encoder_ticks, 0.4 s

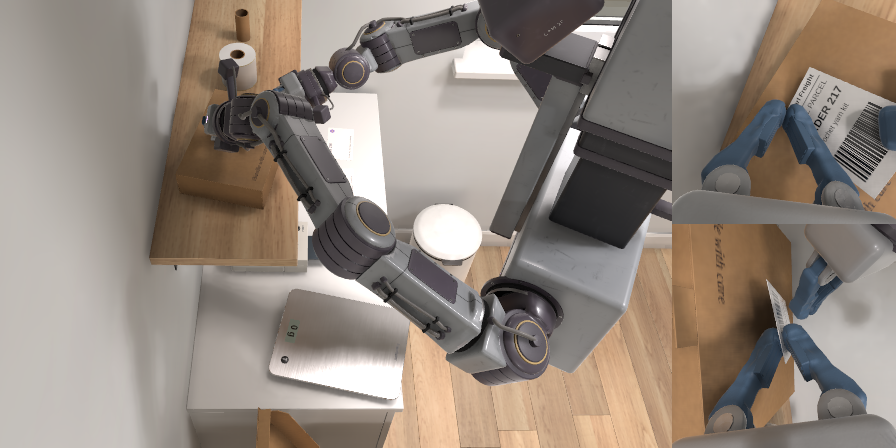R joints 139 3 16 86 -30 3 60, 557 2 1447, 61 71 -35, 23 26 94, 0. L joints 120 9 68 54 49 -16 86, 609 55 1445, 64 -33 -70, -73 -55 -41, 0. Torso joints 780. Base. Camera 111 692 2253, 23 -55 -80, -89 -44 5
3626,2078,2229,3027,1708,2084,2729,0,3414,2150,2826,2659,2606,1866,3024,0,780,0,0,2048

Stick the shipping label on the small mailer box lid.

3613,2077,2228,3029,1704,2095,2719,0,3393,2148,2822,2659,2588,1882,3024,0,780,0,0,2048
